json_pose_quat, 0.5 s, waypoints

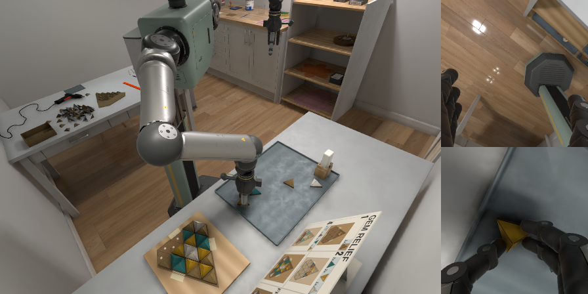R 370 -350 878, 0 1 -100, -4 100 1, 18, tips 0 -19 145, 23 16 147, 0 17 147, -23 102 129. L 367 423 1194, 0 0 -100, 0 -100 0, 126, tips 0 76 145, 23 -74 147, 0 -74 147, -23 -74 147. Base. Camera 465 -870 1653, -24 69 -68, 96 26 -7
{"right": {"position": [0.370, -0.350, 0.878], "rotation": [0.001, -0.020, 1.000, 0.005], "gripper": 0.018, "thumb": [0.000, -0.019, 0.145], "index": [0.023, 0.016, 0.147], "middle": [0.000, 0.017, 0.147], "ring": [-0.023, 0.102, 0.129]}, "left": {"position": [0.367, 0.423, 1.194], "rotation": [0.001, 1.000, 0.000, -0.001], "gripper": 0.126, "thumb": [0.000, 0.076, 0.145], "index": [0.023, -0.074, 0.147], "middle": [0.000, -0.074, 0.147], "ring": [-0.023, -0.074, 0.147]}, "base": [0.000, 0.000, 0.000]}

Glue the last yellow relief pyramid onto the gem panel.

{"right": {"position": [0.366, -0.354, 0.907], "rotation": [0.000, -0.020, 1.000, 0.010], "gripper": 0.002, "thumb": [0.000, -0.013, 0.143], "index": [0.023, 0.011, 0.145], "middle": [0.000, 0.011, 0.145], "ring": [-0.023, 0.094, 0.136]}}
